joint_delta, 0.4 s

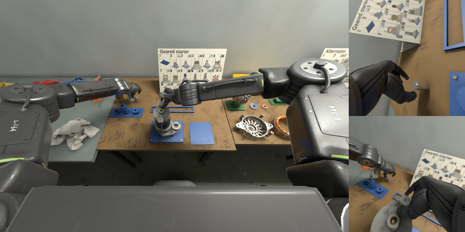R joints 92 29 -106 117 40 -52 114, 478 58 205, -5 49 -87, 100 10 0, 20, tips 14 17 104, 13 62 105, 5 37 62, -9 34 55, -18 33 50. L joints 82 39 -115 71 57 -24 16, 665 253 67, 23 29 -93, -79 62 0, 21, tips 13 -16 104, 13 -63 106, 5 -37 63, -8 -34 56, -18 -33 50. Torso joints 746. Base. Head 0 56. Camera 125 1 624, 56 0 -83, 0 -100 0

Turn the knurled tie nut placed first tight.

R605489369401797811106501t498500501i500501500m500500500r500500500l500500500 L499498500498500501500499t500500500i500500500m500500500r500500500l500500500 T501 B500500500 E500499
